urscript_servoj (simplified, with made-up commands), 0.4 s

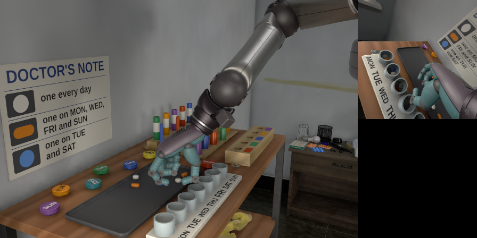R joints 49 99 58 111 28 -47 -106, 496 85 43, 0 -1 -100, 94 33 -1, 13, tips 18 27 106, 18 67 107, 7 43 73, -10 40 62, -22 39 58. Torso joints 804. Base. Camera 320 747 362, 24 -94 -24, -97 -25 0
servoj([0.8590, 1.7329, 1.0053, 1.9447, 0.4870, -0.8149, -1.8516])
rq_move(219)
set_thumb([0.018, 0.027, 0.106])
set_index([0.018, 0.067, 0.107])
set_middle([0.007, 0.043, 0.073])
set_ring([-0.010, 0.040, 0.062])
set_little([-0.022, 0.039, 0.058])
set_torso([0.804])
set_base([0.000, 0.000, 0.0000])

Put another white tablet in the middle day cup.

servoj([0.6929, 1.4266, 0.7296, 1.6671, 0.8740, -0.1315, -2.2128])
rq_move(218)
set_thumb([0.017, 0.026, 0.107])
set_index([0.018, 0.068, 0.108])
set_middle([0.007, 0.043, 0.074])
set_ring([-0.010, 0.040, 0.066])
set_little([-0.021, 0.039, 0.059])
set_torso([0.803])
set_base([0.000, 0.000, 0.0001])
